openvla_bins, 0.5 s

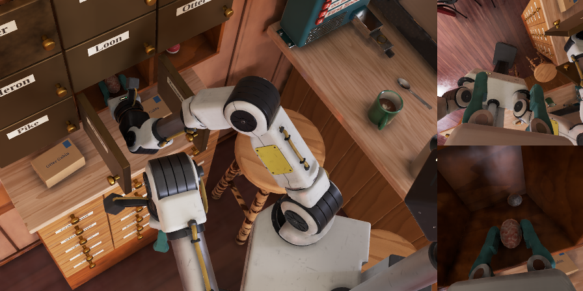R -255 -149 1344, -46 -70 55, 89 -36 28, 34. L -87 128 935, -11 43 90, 19 -88 44, 72. Camera 2428, 12 -42 -90

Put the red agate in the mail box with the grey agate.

126 128 132 122 130 127 87 128 128 128 128 128 128 255
